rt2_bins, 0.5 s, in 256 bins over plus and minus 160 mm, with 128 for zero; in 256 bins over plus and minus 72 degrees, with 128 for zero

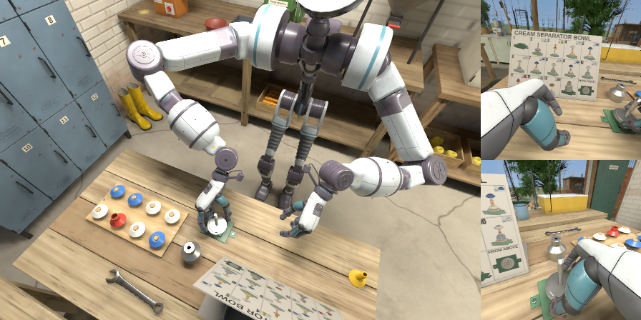R 720 -120 43, 32 41 -85, 79 -62 0, 49, tips 21 11 153, 21 104 155, 9 56 79. L 643 118 91, 18 -54 -82, -95 -32 0, 23, tips 21 -28 153, 22 -88 155, 9 -55 93. Base. Camera 1013 89 899, -56 -23 -79, -40 92 2

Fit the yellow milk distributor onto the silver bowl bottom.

0 110 89 182 126 127 125 130 128 123 128 128 133 128 128 126 137 130 224 137 129 128 149 206 128 128 128 128 128 128 128 128 128 128 128 128
